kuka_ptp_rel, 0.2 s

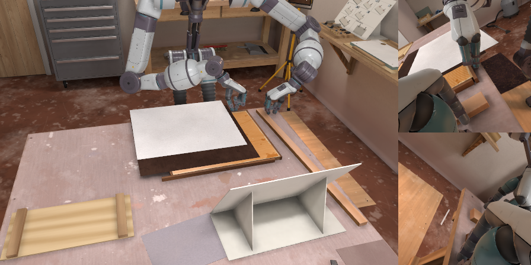R joints 25 22 -58 129 15 -74 -17, 353 123 783, 23 -6 -97, 20 98 -2, 0, tips 20 46 152, 27 62 154, 9 55 85. L joints 15 60 -19 115 89 -67 -62, 421 294 789, -8 -3 -100, -7 100 -3, 2, tips 21 -42 153, 24 -73 155, 9 -54 93. Torso joints 511. Base. Camera 1754 -424 1678, -79 20 -57, 24 97 2

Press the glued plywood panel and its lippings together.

L: PTP_REL {A1 1.27, A2 -1.13, A3 -1.08, A4 0.33, A5 -1.30, A6 -0.42, A7 1.41}
L: GRIP(2.3)
L: SET_index({index_x -0.8, index_y -1.7, index_z -0.3})
